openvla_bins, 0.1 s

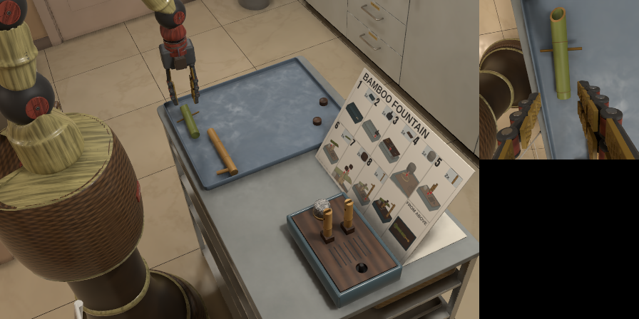R -164 -189 1586, 6 71 70, 96 -24 16, 46. Base. Camera 1135, -12 -69 -72

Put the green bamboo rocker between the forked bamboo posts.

129 136 138 129 127 125 89 128 128 128
